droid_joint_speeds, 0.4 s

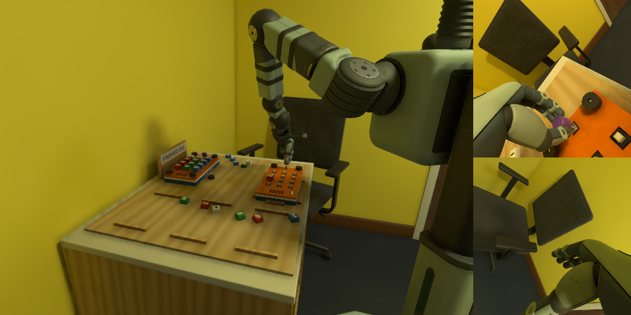R joints 142 53 50 130 66 10 -14, 460 -249 245, 0 0 -100, 100 -10 0, 81, tips 13 -10 103, 18 89 104, 3 90 105, -11 90 102. L joints 127 24 6 120 -12 17 -56, 465 173 76, 0 -1 -100, -82 58 -1, 12, tips 13 -25 104, 20 -49 105, 5 -51 105, -9 -36 47. Torso joints 709. Base. Camera -449 585 433, 92 -21 -33, -23 -97 0

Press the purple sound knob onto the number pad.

[0.00, 0.00, 0.00, 0.00, 0.00, 0.00, 0.00, 0.00, 0.000, 0.000, 0.000, 0.000, 0.000, 0.000, 0.000, 0.000, 0.000, 0.000, 0.000, 0.000, -0.08, -0.03, 0.02, -0.10, 0.03, -0.08, 0.08, 1.00, 0.000, 0.000, 0.000, 0.000, 0.000, 0.000, 0.000, 0.000, 0.000, 0.000, 0.000, 0.000, 0.000, 0.000, 0.000, 0.000]
